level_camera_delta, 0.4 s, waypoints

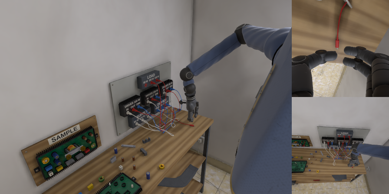R 310 678 1106, 17 97 15, 47 -21 86, 14, tips 0 -19 159, 15 17 160, -15 17 160. Base. Camera 750, -2 40 92, 100 6 0

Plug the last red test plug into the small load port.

R486567507501502501499t500500500i500500500m500500500 B500500500
